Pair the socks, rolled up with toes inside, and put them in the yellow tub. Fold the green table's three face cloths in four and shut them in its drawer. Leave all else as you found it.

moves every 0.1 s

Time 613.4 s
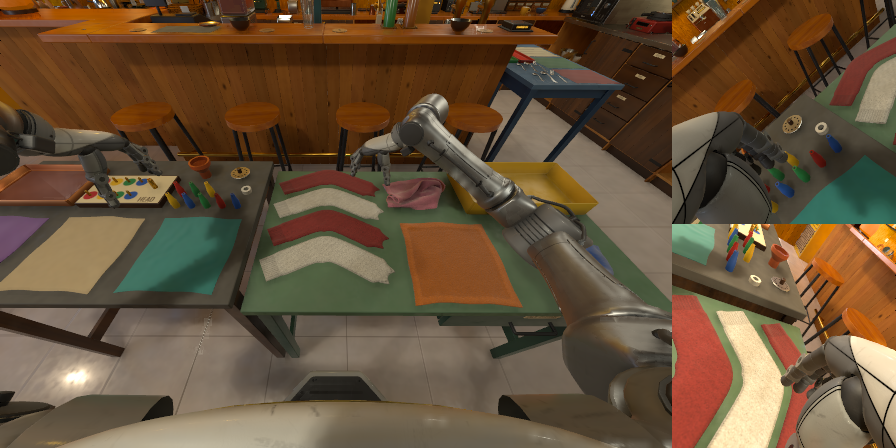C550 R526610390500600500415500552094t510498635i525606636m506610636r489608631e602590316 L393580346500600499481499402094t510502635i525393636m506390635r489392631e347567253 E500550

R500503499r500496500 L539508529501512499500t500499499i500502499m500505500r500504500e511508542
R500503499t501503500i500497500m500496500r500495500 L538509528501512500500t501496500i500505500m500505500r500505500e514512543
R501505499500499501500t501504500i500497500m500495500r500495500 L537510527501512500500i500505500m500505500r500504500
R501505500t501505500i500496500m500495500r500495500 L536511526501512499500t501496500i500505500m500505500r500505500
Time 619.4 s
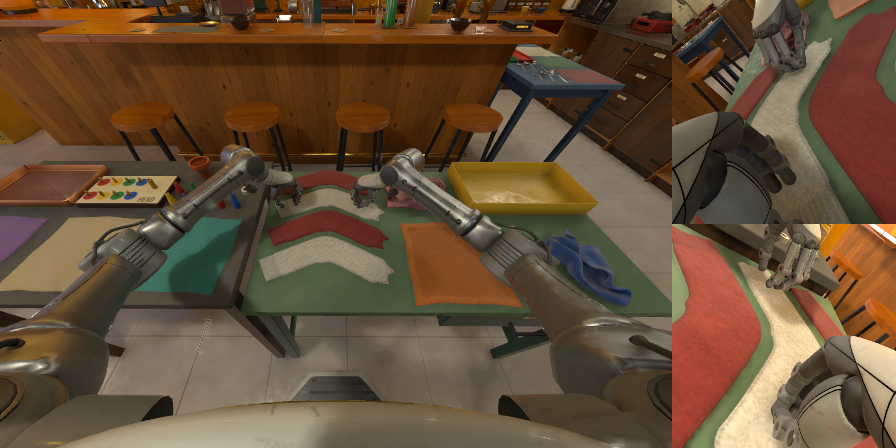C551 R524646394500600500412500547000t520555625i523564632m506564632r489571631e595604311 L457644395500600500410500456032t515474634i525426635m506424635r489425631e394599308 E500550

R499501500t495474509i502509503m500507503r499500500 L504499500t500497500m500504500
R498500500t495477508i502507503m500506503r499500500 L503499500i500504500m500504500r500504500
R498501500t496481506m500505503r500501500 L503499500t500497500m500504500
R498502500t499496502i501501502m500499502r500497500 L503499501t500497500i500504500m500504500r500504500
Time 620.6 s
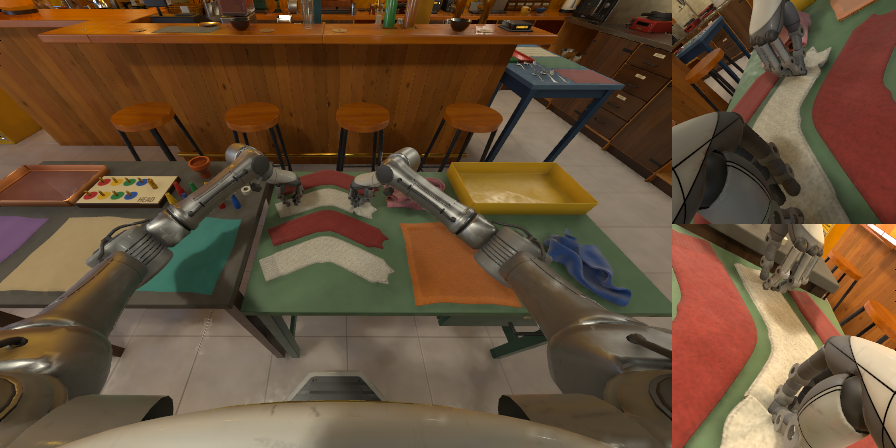C550 R521646396499600500412499547000t520557627i526564634m506557631r488562631e592603313 L460644396500600500410500456009t516464634i525438635m506438635r489438631e397599310 E500550

Rt502522487i496478491r500497500 Lt500497500i500505500m500504500r500505500
Rt502521488m500496499 Lt501497500i500505500m500504500r500505500
Rt502522487i496477490m500496499r500498500 Lt501497500i500504499m500504500r500504500
R501504499t502522486i497476489r500498500 L501500500t501497500m500504500
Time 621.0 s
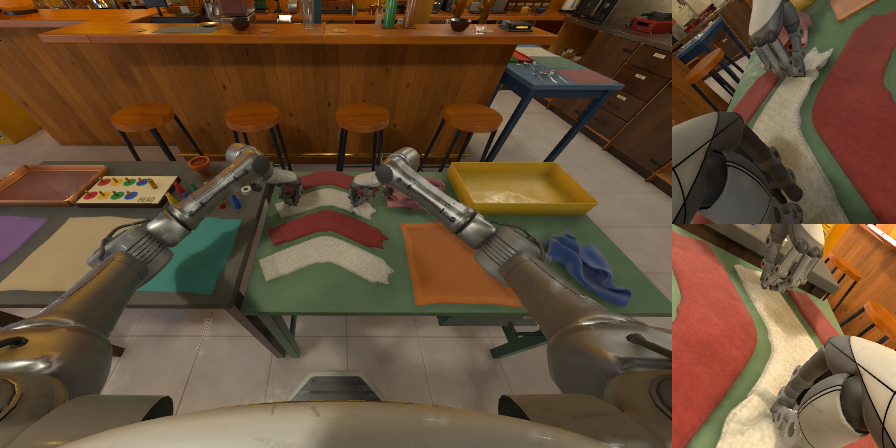C550 R521646396499600500412499547000t521559627i519565635m506554631r488560631e592603313 L460644397500600500410500456000t517460634i525444635m506443635r489444631e397599311 E500550

R501504500500500499500t502522486i499474488m499496498r500498500 L501501500t500497501i500502500
Rt502522487i502474489 L501502500t500497500
R501503498t502521487m500497499 L501503499t501496500
Rt502521487 L501503499t501492497i499505498m500502499
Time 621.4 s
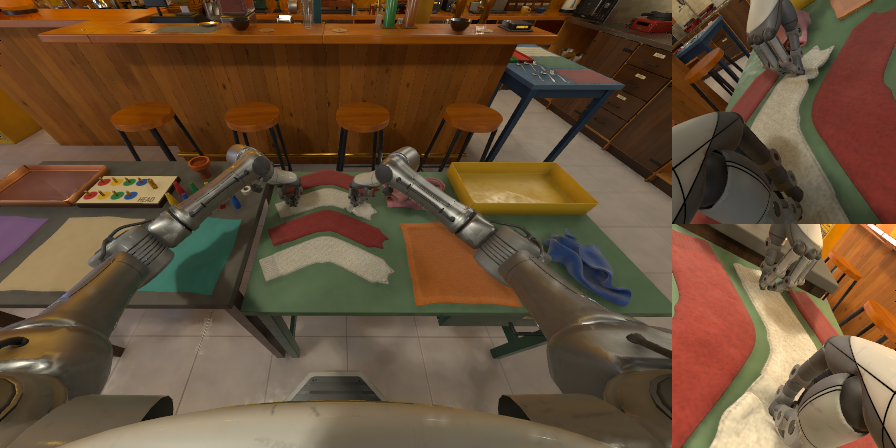C551 R521646397500600501412500547000t521560627i525565635m506552630r488558631e592603313 L461645397500600500410500456000t517457634i525445636m506445635r489445631e397599310 E500550

R501500499500500500500t497485507i500497500m501507505r500497500 L501498499t502480492i497511495m500506497
Rt497487507i499495500m500504505r500495500 Lt504469485i496518491m500509495
Ri499494499m500502504r500495500 Lt504468484i496519491
Rt499495503i500493499m500499502r500496500 Lt506471484i497519491m499507496
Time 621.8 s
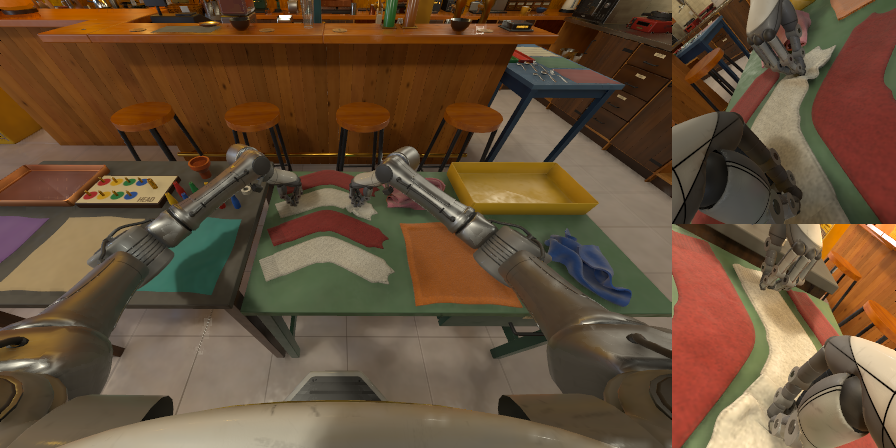C551 R521646397500600501412499547000t519550633i525562636m506554634r488553632e592603313 L461644396500600500410500456000t518452633i524444636m507448634r489445631e397599310 E500550

Rt500499502i500493499m500497501 Li497519490
R501500499 Lt505478488i498516492m499505497
Ri499492499 Lt503488493i499512495m500501500
Rt500499501i499493499m500503500r500503500 Lt501496496i498508497m500498501
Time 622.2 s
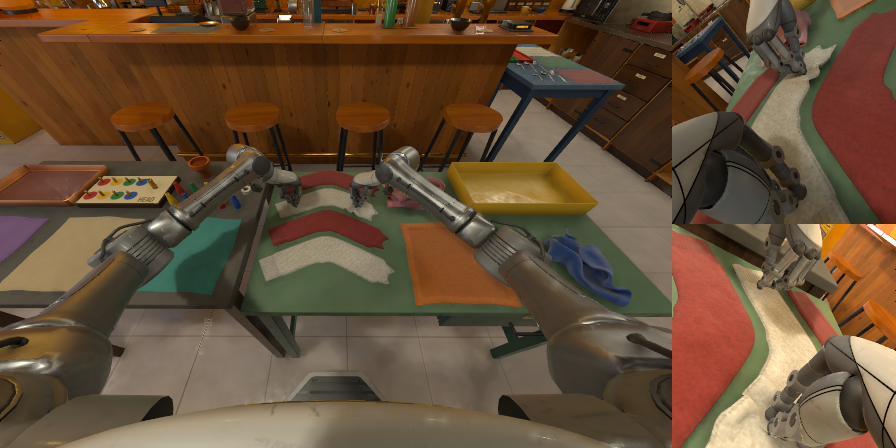C551 R521646397500600501412499547000t518549635i526559637m506551635r488552632e592603313 L461644396500600500410500456000t519449631i528444635m506450633r489445631e397599310 E500550

Rt499492500i499497499m500506500r500507500 Lt500500498i496504498m500497501r499499500
R501499499i499499499m501503500r500503500 Lt499504501i499500500m500494502r499498500
R501497499500500501500t499492499i498496498m501503501r500503500 L501497499t498512502i501493501m501489503r500494500
R501495499i499496498m500501500r501500500 L501496499501500499500t498512503i501493501r500495500
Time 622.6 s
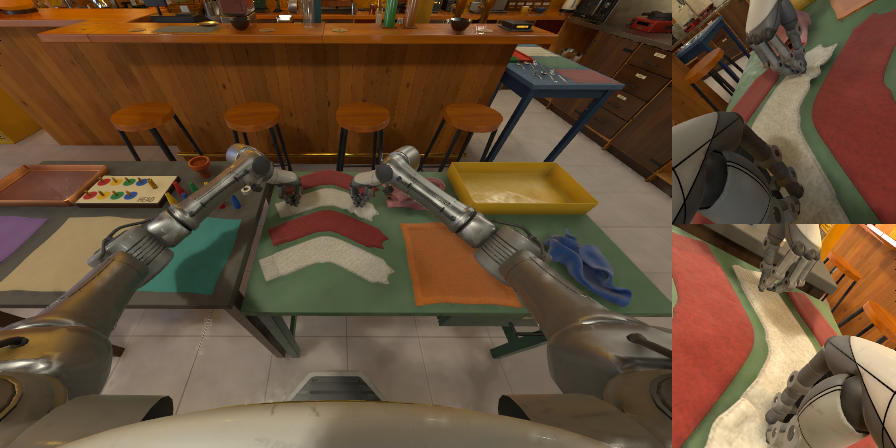C551 R521645396499600500412499547000t517542634i524556635m507556636r489557631e592603313 L461644396500600500410500456000t517457632i527440636m506443635r489441631e397599310 E500550

R501494499t499497500i500502499m500504500r500504500 L500496499t498512502i500492500m501491501r500494500
R501493499501500501500t500500501m500503500r500503500 L500497499501500499500t499505501i499496500
R501495499t500498500i500507501m500505500r500505500 L500497499500500499500t499505501i498495500m500494500r500494500
Rt500501500i500503501m500502500r500502500 Lt500502501i499497500r500496500
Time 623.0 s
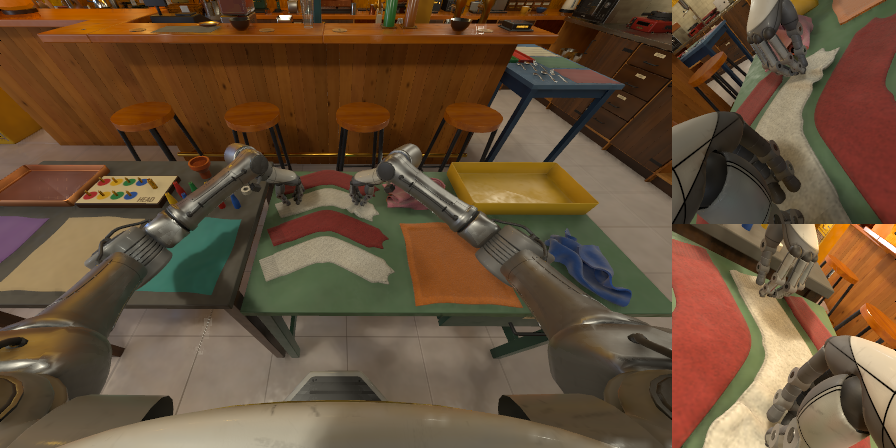C551 R521643397498600501412498547004t517540634i525560635m507560635r489561631e593603313 L460643396502600501410502456016t516466634i526433636m507435635r488434631e396599310 E500550

R501499499t500497500i500504501m500504500r500504500 Lt499504501i499495500m500495501r500494500
Rt499494500i500506500m500507500r500507500 Lm500496500
Rt499491500i500508500m500509500r500508500
Rm500506500r500506500
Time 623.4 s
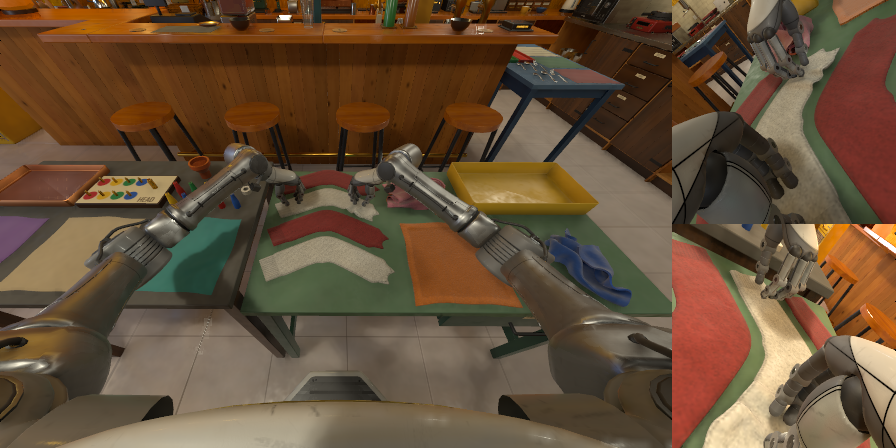C551 R521643396498600501412498547018t516534634i525568636m507568635r489569631e593603313 L460643396502600501410502456023t515469634i525429636m507430635r488430631e396599310 E500550

hold
Rt500499500 Lt500499500i500501499
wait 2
Rt500497500i500503500m500503500r500503500 L500499499t500503500i500497500m500497500r500497500
R501499498
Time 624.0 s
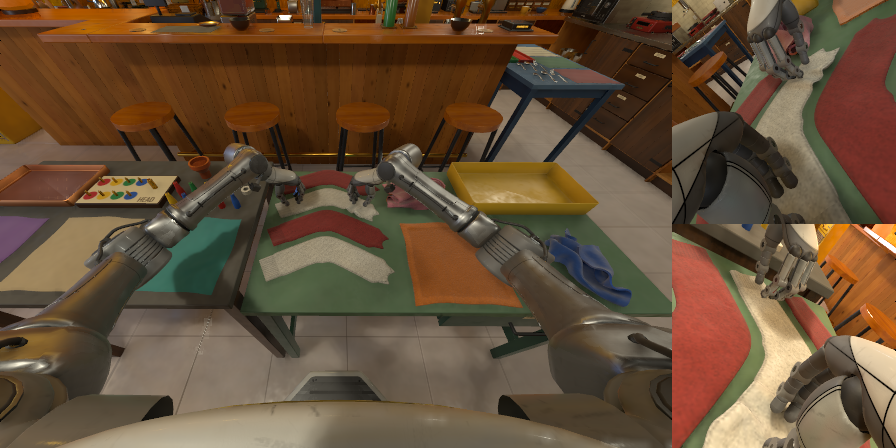C551 R521643396498600501412498547025t515530634i525571636m507571635r489572631e593603313 L460643396502600501410502456025t515470634i525429635m507428635r488428631e396599310 E500550

Li500498500m500498500
Rt500501500i500500499m499500500r500499500
Rt500498500i500503500m500503500r500503500 L500500499t500503500i500497500m500497500r500497500
Rt500500499i500501500m501500500r500500499 L499500499t500501500i500499500m500499500r501500500
R502500498t499496500i500503500m500503500r500503500 L499499498t500503500i500497500m500497500r500497500
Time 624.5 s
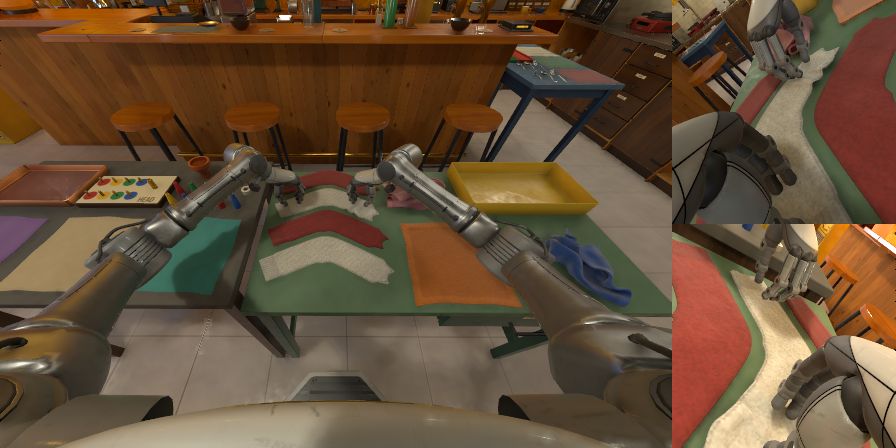C551 R521643396498600501412498547029t515528634i525574635m507574635r489574631e593603313 L460643396502600501410502456031t515473634i525426635m507426635r489425631e396599310 E500550

Rt500499500i501500500m499500500r500501500 Lt500501500i500499500m500499500r500499500
Rt499496500i500504500m500504500r500504500 L500499498t499504500i500496500m500496500r500496500
R501499499t500499500i500501500m500501500r500501500 L499499499t500501500i500499500m500499500r500499500
R501499498t499497500i500504500m500504500r500504500 L499499499t499503500i500497500m500497500r500497500
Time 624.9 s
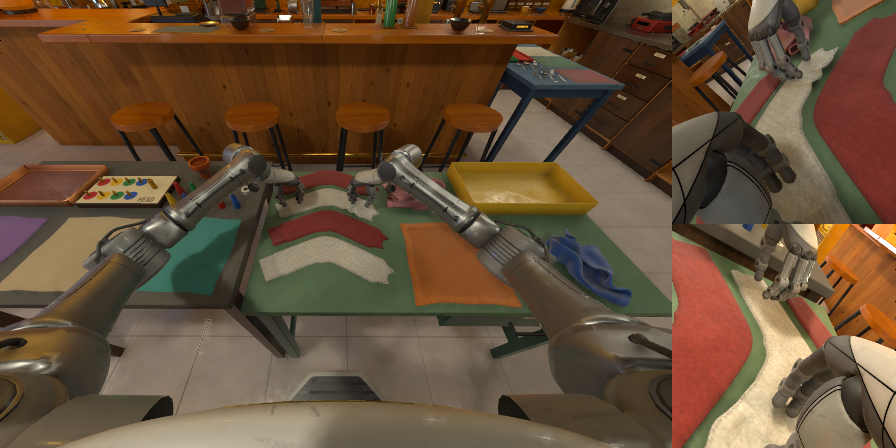C551 R521643396498600501412498547035t514525634i525576635m506576635r489577631e593603313 L459643396502600501410502456036t514476634i525423635m507423635r489423631e396599309 E500550

Rt500499500i500501500m500501500r500501500 L499499499t500501500i499500500m499500500r500499500
Rt499496500i500504500m500504500r500504500 Lt499504500i500496500m500497500r500496500
Rt499494500i500506500m500506500r500506500 Lt499506500i500494500m500494500r500494500
R502500499t499492500i500508500m500508500r500508500 L500500499t499507500i500492500m500492500r500493500
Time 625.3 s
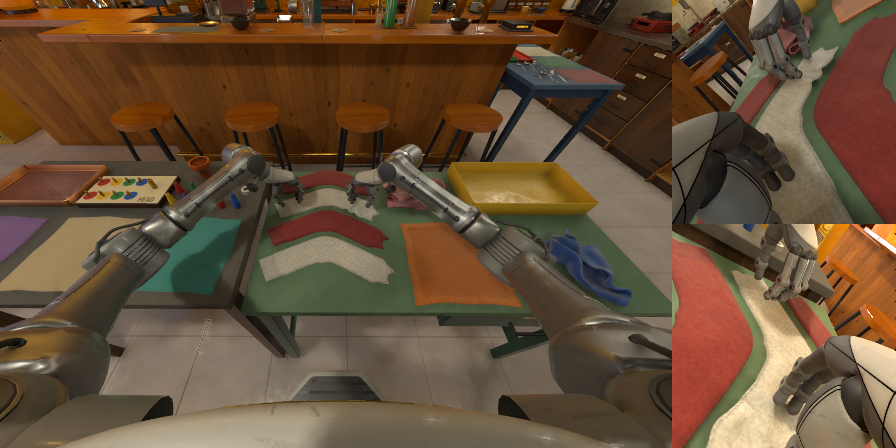C551 R521643396498600501412498547043t514521634i525580635m506580635r489581631e594603313 L459643396502600501410502456043t514479634i525419635m506419635r489418631e395599309 E500550

Lr500495500
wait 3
Li500501500m500501500
Rt500497500i500503500m500503500r500503500 Lt499503500i500497500m500497500r500497500
L500499498
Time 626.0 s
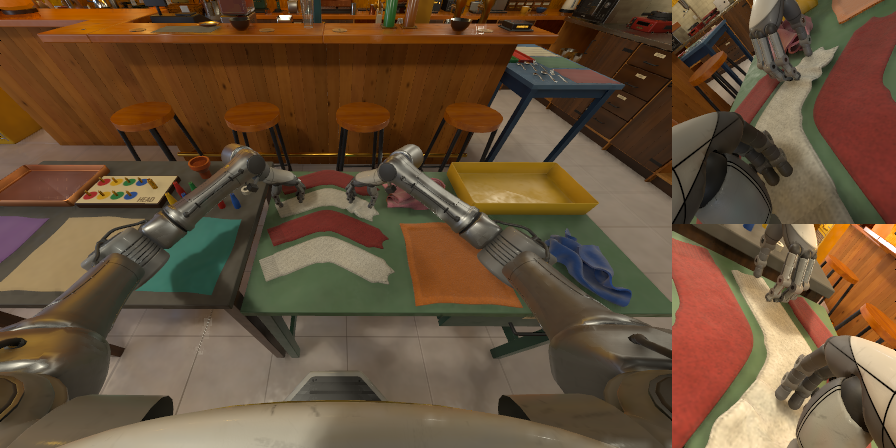C551 R522643396498600501412498547055t513515634i525587635m506587635r489587631e594603313 L459643396502600501410502456054t513484634i525414635m506414635r489413631e395599309 E500550

hold
Ri500499500m500499500r500500501 Li501500500m501500500
Rt500498500i500502500m500502500r500502500 Lt500503500i500498500m500498500r500498500
Lm500498500
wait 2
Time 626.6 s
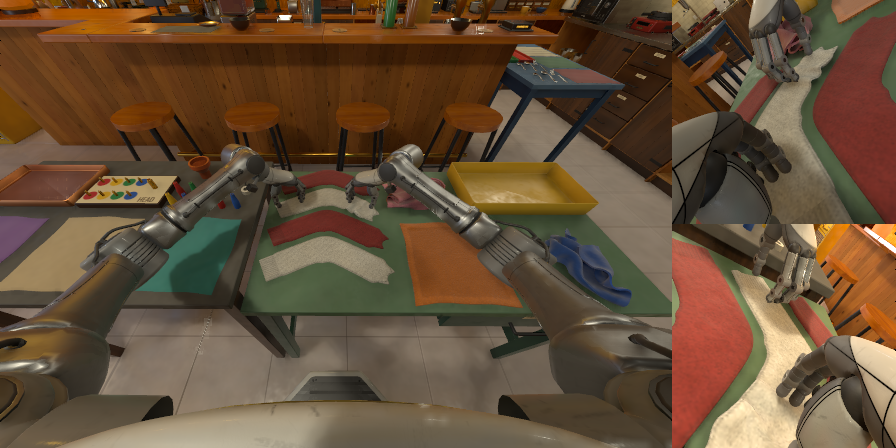C551 R522643396498600501412498547062t512512634i525590635m506590635r489591631e594603313 L458643396502600501410502456063t512489634i525410635m506409635r489409631e395599309 E500550

R501501498t500499500i500501500m500501500r500501500 L501501499r500499500
R501504498 L501504499
R501504499 L501504499
hold
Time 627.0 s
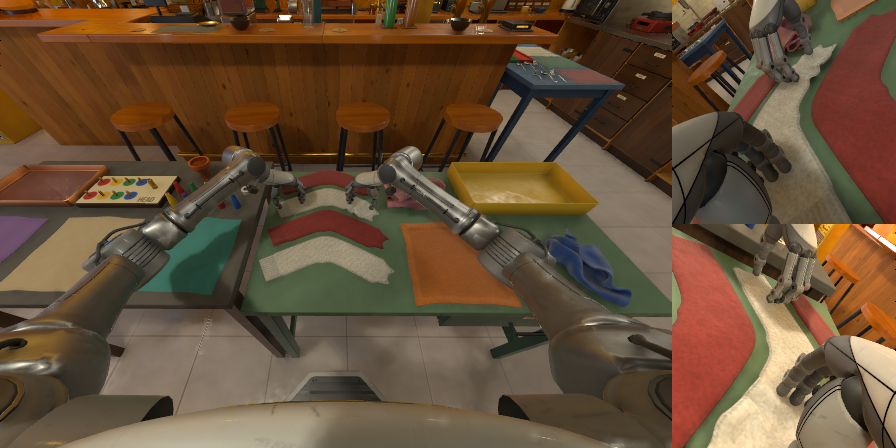C551 R522645396498600501412498547064t512511634i525591635m506591635r489592631e594603312 L458645396502600501410502456063t512489634i525410635m506409635r489408631e395600309 E500550

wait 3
R501500499
L501501499
R501501499
R500501499 L501501499
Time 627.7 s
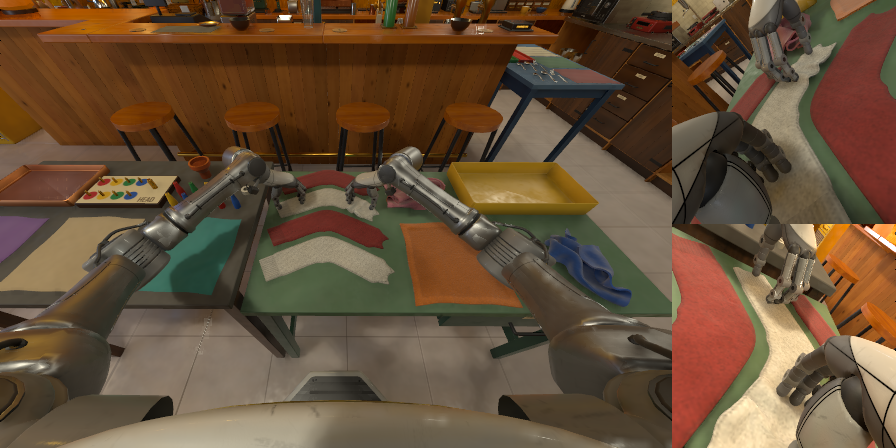C551 R522645396498600501412498547064t512511634i525591635m506591635r489592631e594604312 L458645396502600501410502456063t512489634i525410635m506409635r489408631e396600309 E500550

L501501499
R501501499 L501502499
L501502499
R501501499 L501502499
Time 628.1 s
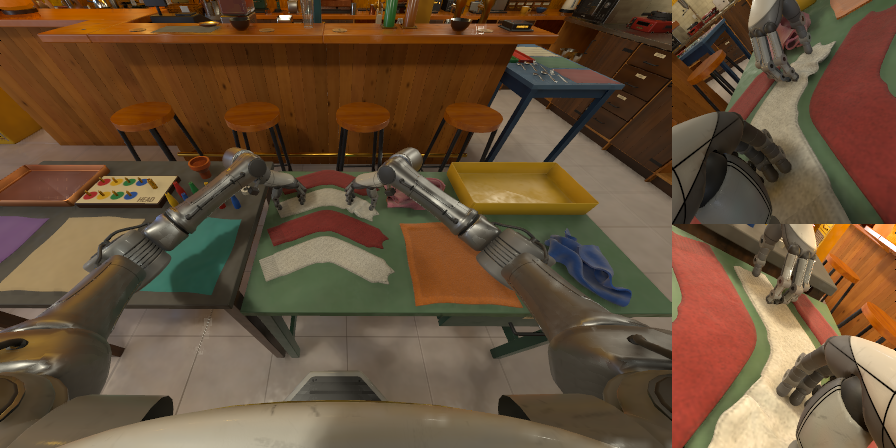C551 R522646396498600501412498547064t512511634i525591635m506591635r489592631e593604312 L458646396502600501410502456064t512489634i525410635m506409635r489408631e396600309 E500550

L501502499
R501501499
R501501499 Lt500500499
R500501499
R500502499t500499500
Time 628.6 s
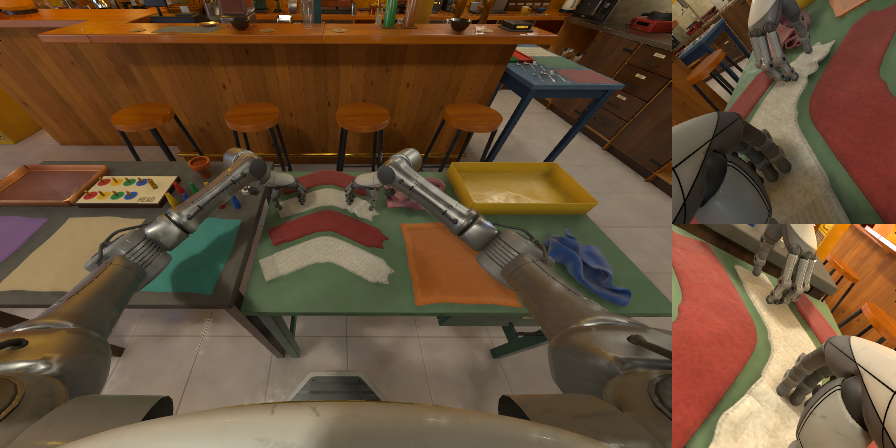C550 R522646396498600501412498547064t512511634i525591635m506591635r489592631e593604312 L458646396502600501410502456064t512490633i525410635m506409635r489408631e396600309 E500550

R501502499
L501502499
R501502499500500501500 Lt500499501m500499500
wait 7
Rt500501500i500499500m500499500r500499500 L500502499i500501500r500501500
Rt500505500i500497500r500496500 L501502499t500497500m500501500r500503500
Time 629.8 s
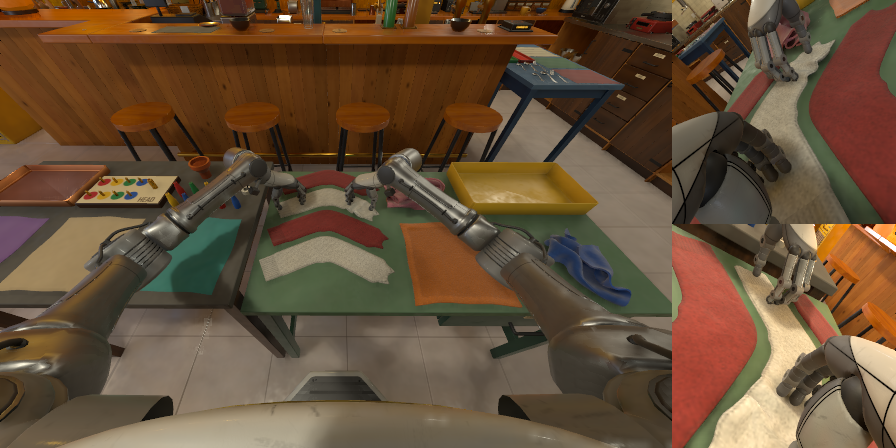C550 R522646396498600501412498547064t512511634i525591635m506591635r489591631e593604312 L458646396501600501410502456064t512489634i525410635m506409635r489409631e396600309 E500550

R500503499t501513500i499493500m500496500r500494500 Lt501489499i500506500m500503500r500506500
R500502500t501521498i499489499m500494499r500495500 L502502500t501481498i500510499m500506499
R499502500t502523497i499488499m500493499r500496500 Lt502477497i499513499m500507499r500505500
Rt501519497i500489499m500491499r500494500 L503502500t501481497i499512499m500508499r500506500
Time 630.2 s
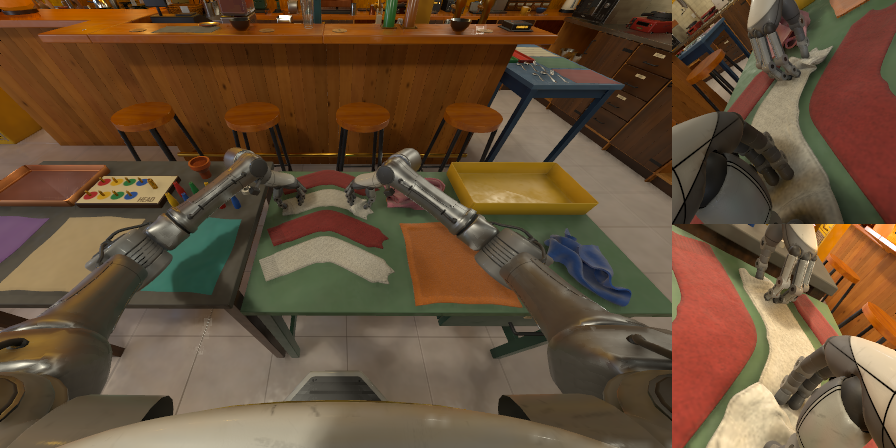C551 R521646396498600501412498547034t516531632i524579635m506584634r489585631e593604312 L459646396502600501410502456036t515471632i524421635m506415634r489415631e396600309 E500550

R500502500t500507499m500493500r500492500 L503502500t500491499m500507500r500507500
R500501500t498500500i500498500m500496500r500495500 Lt498500500i500503500m500504500
Rt498493501i500501500 L502502499t498507502i501498501m500501501r500501500
R500501500t497486502i500507501m500502501r500503500 L502502499t497514502i501494501m500498501r500497500
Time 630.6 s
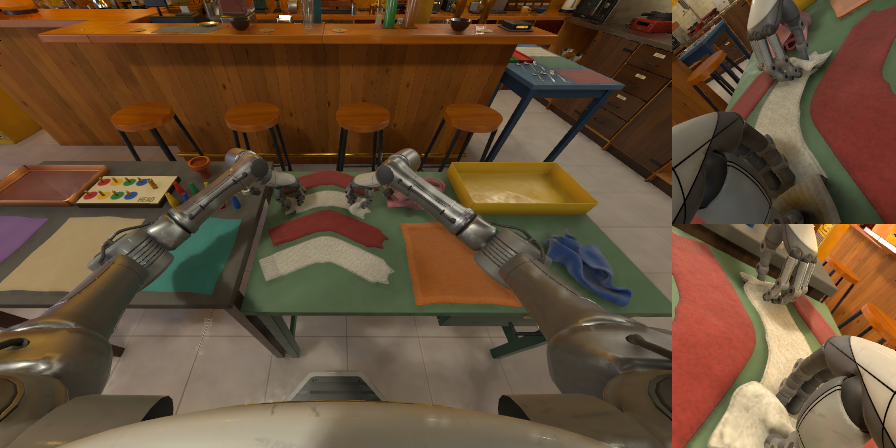C550 R520646396498600501412497547029t516532632i524575634m507579634r489579631e592604313 L460646397502600501410503456029t516468632i524425635m506420635r489421631e397601309 E500550

R500501500t498489502i501504501m500499501r500501500 L502502500t498511502i501496501m500501501r500499500
R500502500t498489502i501505501m500501501r500501500 Lt498511502i501495501m500500501r500499500
R500503500t499494501i501501500 L502503500t499507502i500499501r500501500
Rt499496501i500499500m500499500r500499500 Lt499504501i500501500m500501500r500501500
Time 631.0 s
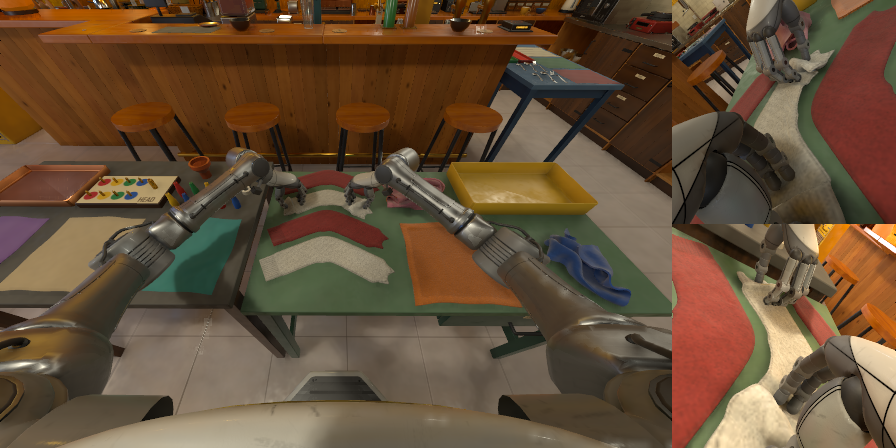C550 R520646397498600501412497547040t514524634i525580635m507580635r489580631e591604313 L460646397502600501410502456039t514476634i525420636m506420636r489420632e397600310 E500550

R500503500t500498501i500499500 L502504500t500502501
Rr500497500 L502503500t500499500i500503499r500504500
R500503500t500508499i499496500m500498500r500494500 Lt501491499i499507499m500503499r500507500
Rt501517496i499491498m500495498 L502503500t501482496i499510498m500505499
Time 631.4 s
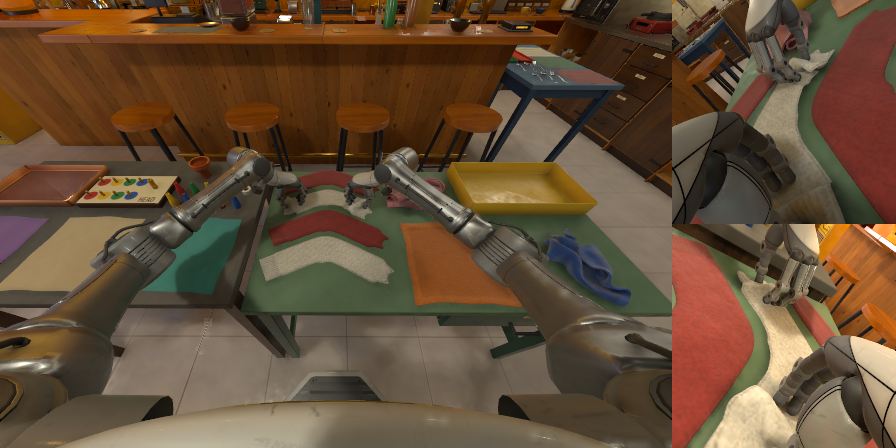C550 R519646397498600501412498547035t515526634i525577635m507578635r489576631e591604314 L460646398502600501410502456032t515473634i524426635m506423635r489425632e398600310 E500550

R500503500t502522494i499489497m500494498 L503502500t502479495i499511498m500506499
R500503500t501517496i499490498m500494499r500497500 Lt501484496i500509498m500506499r500503500
R500501500t500510498m500495500r500497500 L502501499t500491497i500507498m500505499r500504500
R500501499t499505499i500495499m500496500r500496500 L502501499t499494499i500506499m500505500r500505500
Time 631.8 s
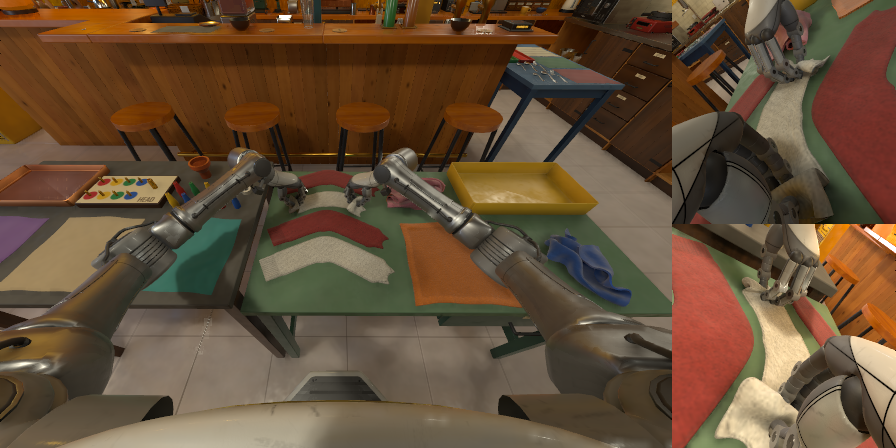C551 R519646397498600501412497547007t518546629i524567633m507571634r489572631e591604314 L461647397502600501410502456006t518455629i524435633m506430633r489430632e398601310 E500550

R500502499t499505499i500494499m500495500r500496500 L502501500t499496499i499506499m500504500r500504500
R500502500t499505499i500494499r500496500 L502502500t499495499m500503500r500503500
R500502500t499505499i500494499m500496500r500496500 L502502500t499494499i499506499m500504500r500504500
R500503500t499506498i499494499m500496500r500496500 L502502500t499493498i500506499
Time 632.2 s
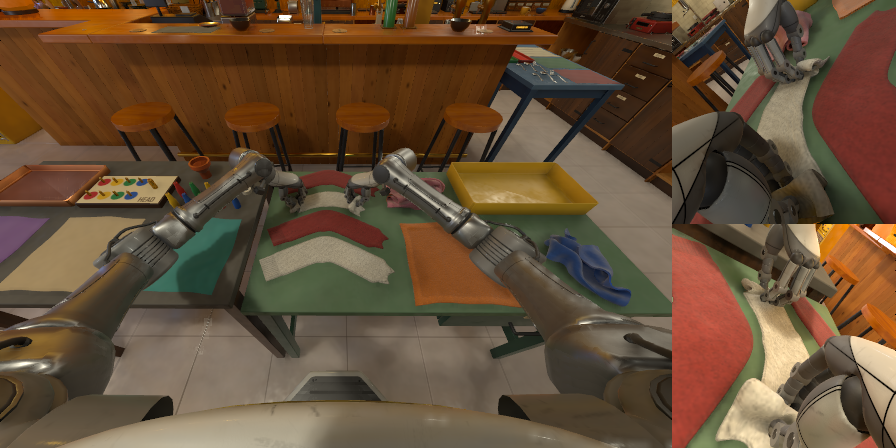C550 R518647398497600502412497547004t518546630i524564633m507567634r489567631e590604314 L462647398502600501410503456003t518454630i524437634m506434634r489435632e399601311 E500550

R500503500t499507497i499493498m500496499 L502503500t499493498i500507499m500503500r500503500
R500503500t500508497m500496499r500498500 L502503500t500492497i499508498m500504499r500503500
R499503500t500509497m500496499r500498500 L502503500t500491497
R499502500t500509497 L502503500t500490496i499508497m500503499r500502500
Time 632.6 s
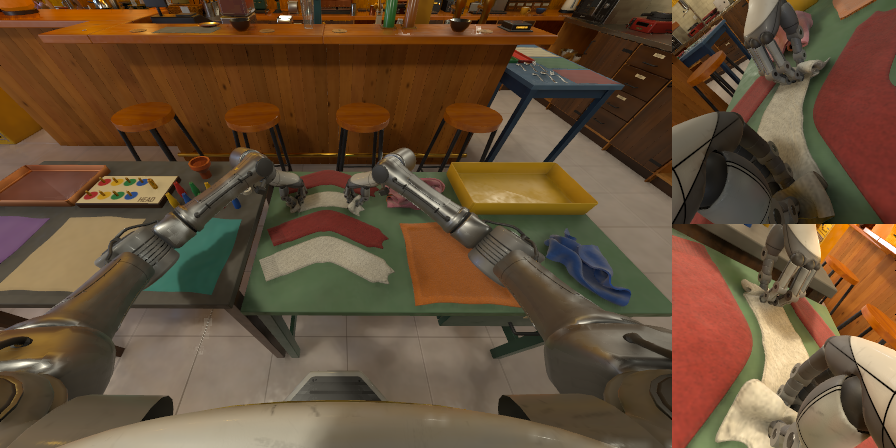C550 R518647398497600502412497547003t518546631i524564633m507565634r489564631e589604314 L462647398502600501410503456001t518455631i524439634m506436633r489438632e399601311 E500550

Rt500509497i500493498 L502503501t500489496
R499502500t500509496r500499500 Lt500489496m500503499r500501500
Rt500509496m499496499 L502502500t500489496
R499502500t500510496i499492498r500499500 L503502500t500489496r500501500
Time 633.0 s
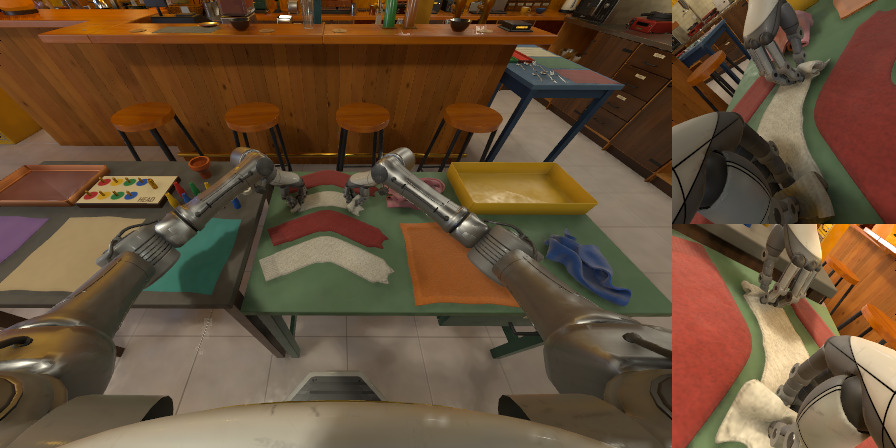C550 R517647398497600502412497547002t518545631i525563634m506565634r489563632e589604315 L463647399502600501410503456000t518455631i524439634m507437633r489439632e400600311 E500550

Rt500510497 Lt500489496
R500503500t500510496r500499500 Lt500489496i499509497
Rt500511496m500496499r500499500 Lt500489496
Rt500512496i499492498r500498500 Lt500489496
Rt500512496 Lt500489496m500503500r500501500
Rt500512496m500496499 Lt500489496
Rt501513495i499492497m500495499 Lt500488496
R501503499t501513495r500499500 Lt500488496i499510497r500501500
Rt501513495i499491497 Lt500488496m499503499
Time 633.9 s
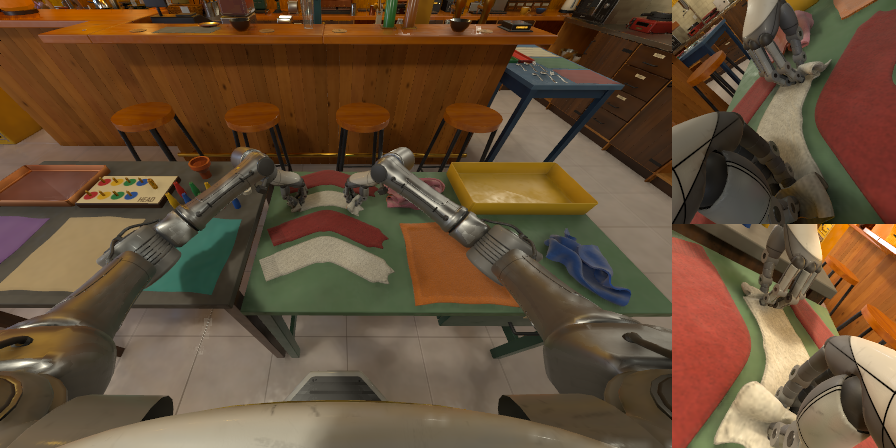C550 R517646398497600502412497547002t518545632i524562635m506564635r489561632e589604315 L463646399502600501410503456000t518454632i525439635m507438634r489441632e400600312 E500550

Rt501513495m500495498 Lt500488495r500501500
Rt501514495 Lt501487495i498511496m500504499r500501500
Rt501514495r500499499 Lt501487495
R501500500t501514495 L501500499t501487495
R501497500t501514495r500499500 L501496500t501486494r500501500
R500491501t501514494i499490496m500494498r500499500 L502490500t501486494m499504498
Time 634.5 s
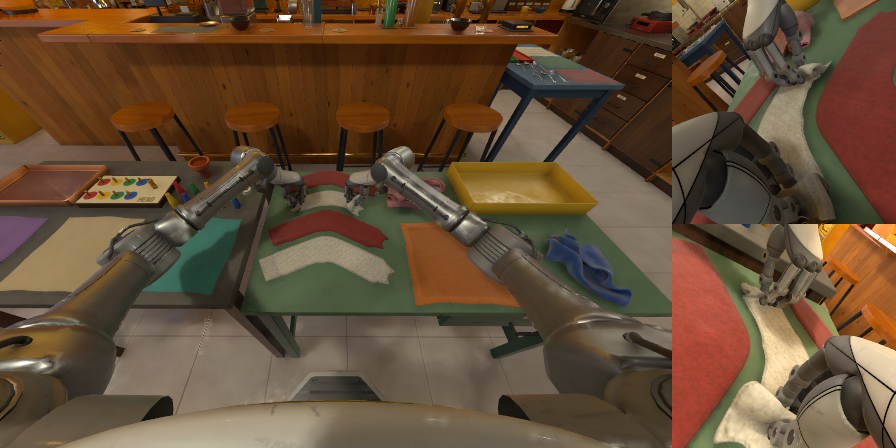C551 R517646398498600501412497547002t518545632i525563635m506564635r489560631e589603315 L463645399502600501410502456000t518454632i525439635m507439634r489442632e400600311 E500550

R499484500t501514494 L503484500t501486494
R499479499500499500500t501514494 L503480499t501486495
R499477499t501514494r500499500 L502477499t501487495m500503499
R499476497499500500500t501514494 L502476497t501486495i498511496
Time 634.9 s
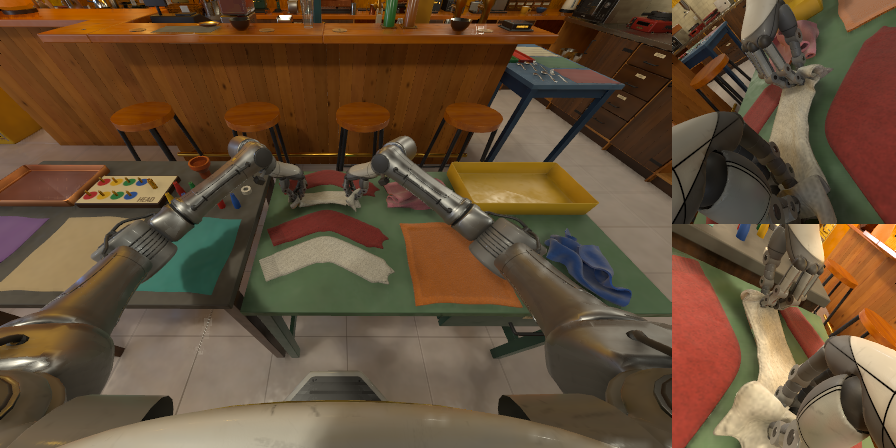C551 R516637398498600501412498547002t518545632i525563635m506563635r489559631e589600316 L464637399502600501410502456000t518454632i525439635m506440634r489443632e399597312 E500550

R499476493t501514494 L503476493t501486494i498512496r500501500
R500477487t501514494 L503477486t501486495m500504499
R500477482t501514494 L503477481t501486494
R500480478t501514494 L502480478t501485494i498512495
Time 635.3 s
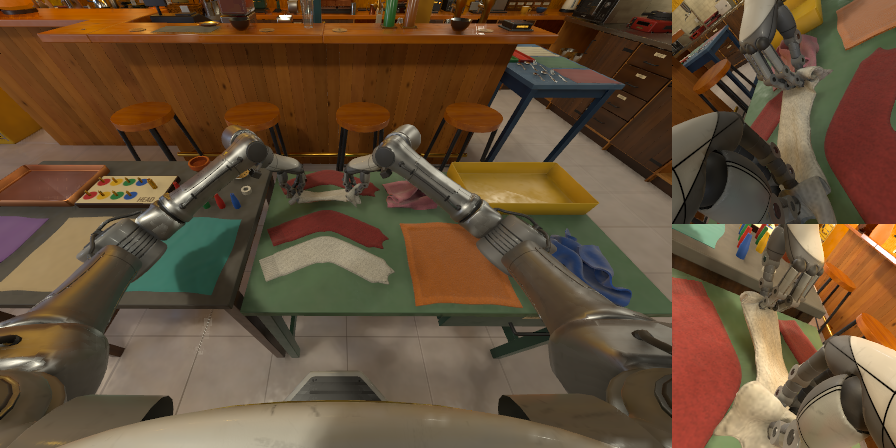C551 R515628393498600501412498547002t518545632i525563635m506563635r489559632e592598316 L465628393502600501410502456000t518454632i525439635m506440635r489444632e395595312 E500550

R500485477t501514494 L502484477t501485494i497513495m500505498r500501500
R501491478t501514494 L501490478t501485494
R500495478t501514494 L501496478t501485494
R501498477t501514494 L501499477t501485493
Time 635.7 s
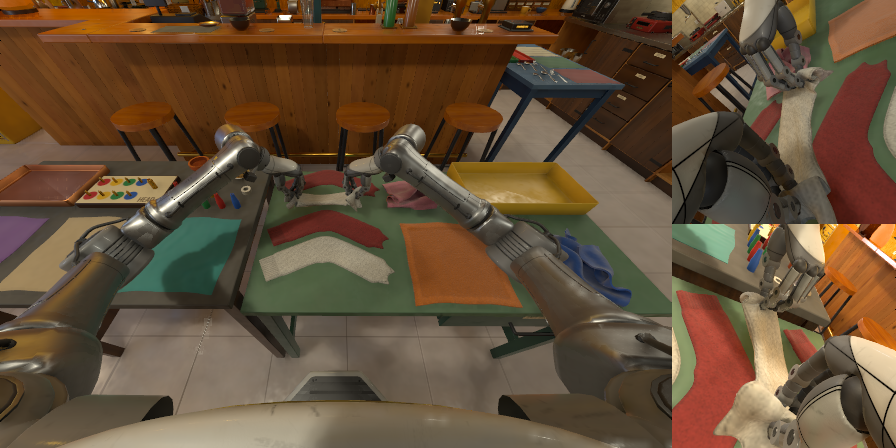C551 R515625384498600501412498547002t518545632i525563635m506563635r489559632e597599313 L465625384502600501410502456000t518454633i524439635m506441634r489444632e390596308 E500550

R501499476t501514494 L501500475t501484493
R501500474t501514494 L501500474t501484493
R501500473t501514494 L501499474t501484494
R501500473t501514494 L501499473t501484494
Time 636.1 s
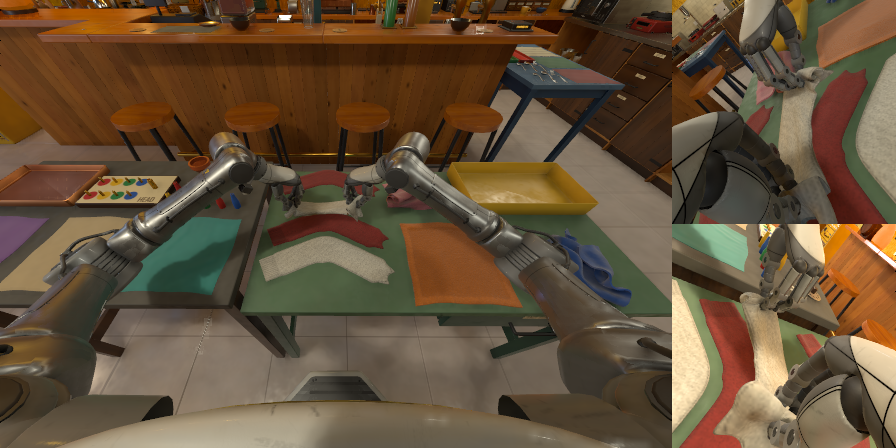C551 R515624374498600501412498547002t518545632i525563635m506563635r489559632e601603309 L465625374502600502410503456000t518454633i524439635m506441635r489445632e385598302 E500550

R501499473t501514494 L501500473t501484493
R500499473t501514494 L501500473t501484493r500501500
R501499473t501514494 L501500473t501484493
R501500474t501514494 L501499474t501484493
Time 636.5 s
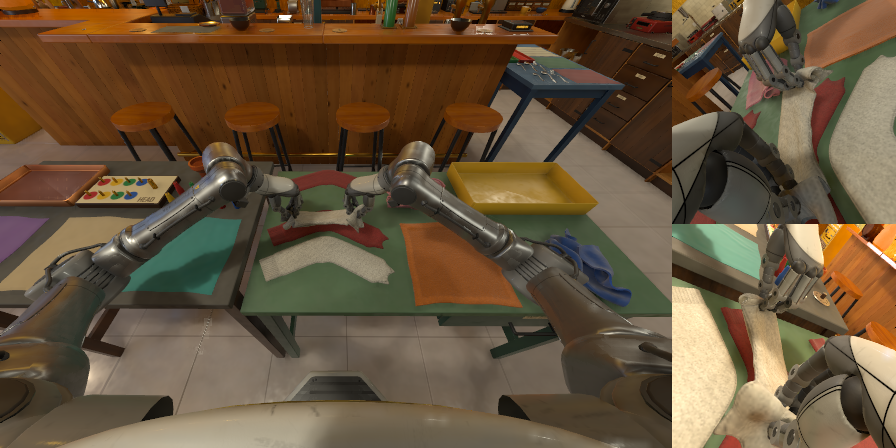C551 R515624363498600501412498547002t518545632i525563635m506563635r489559632e605605304 L465625363502600501410503456000t518454633i524439635m506440635r489445632e381600296 E500550

R501500475t501514494 L501499475t501484493
R501502476t501514494 L501501476t501484493
R501504477t501514494 L501504476t501484493
R501508478t501514494 L501508477t501484493
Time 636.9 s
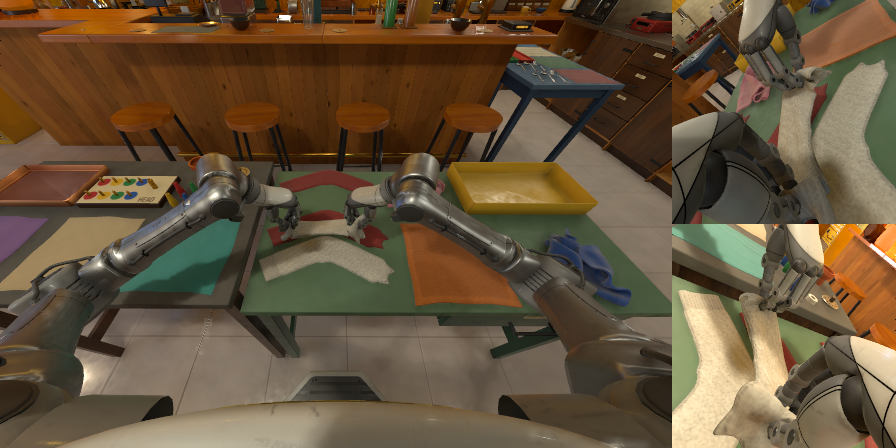C550 R515625353498600501412498547002t518545632i525563635m506563635r489559632e608608300 L465626353502600501410503456000t518454633i524439635m506440635r489445632e377602291 E500550

R501512478t501514494 L501512479t501484493
R501514480t501514494 L501515481t501484493
R501514484t501514494 L501514484t501484493
R501512488t501514494 L501511487t501484493
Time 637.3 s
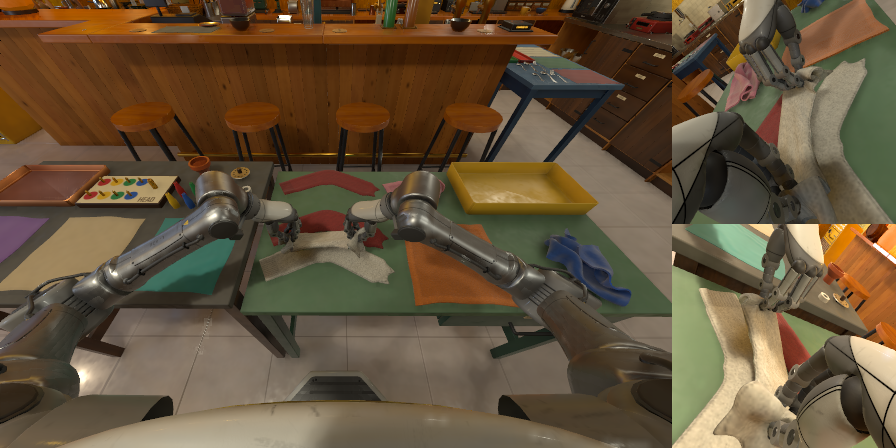C550 R515631346498600500412498547002t518545632i525563635m506563635r489559632e609612294 L465632346502600501410503456000t518454633i524439635m506440635r489445632e375606285 E500550

R501509490t501514494 L501509490t501484493
R501505493t501514494 L501505494t501484493
Rt501514494 Lt501484493
Rt501514494 Lt501484493
Rt501514494 L501499499t501484493
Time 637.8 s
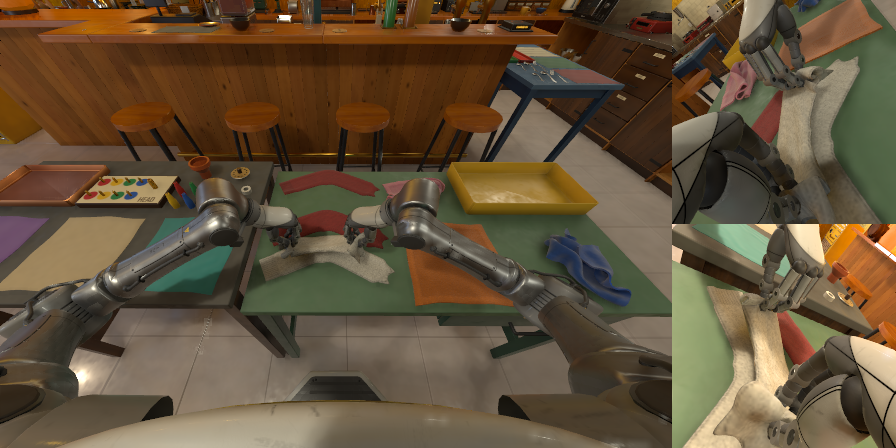C550 R515633344498600500412498547002t518545632i525563635m506563635r489559632e610614291 L465634344502600501410502456000t518454633i524439635m506440635r489445632e375607282 E500550

Rt501514494 Lt501484493
Rt501514494 Lt501484493
Rt501514494 Lt501484493
R501500499t501514494 L501500499t501484493
R501502498t501514494 L501501498t501484493
R501504497t501514494 L501503497t501484493
